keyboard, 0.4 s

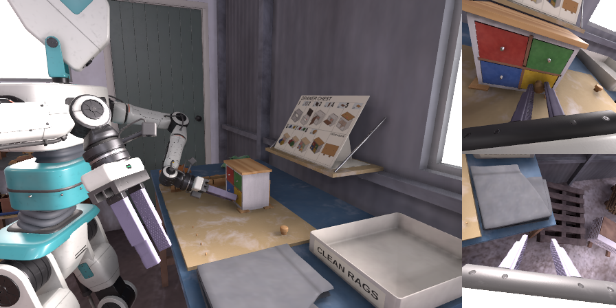R -130 265 413, 44 88 -16, -5 -15 -99, 55. L 2 395 975, 91 39 15, 32 -42 -85, 25. Base. Camera 448, 0 22 98, 100 0 0

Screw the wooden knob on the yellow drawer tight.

L> d1 s1 i48 j18 x5
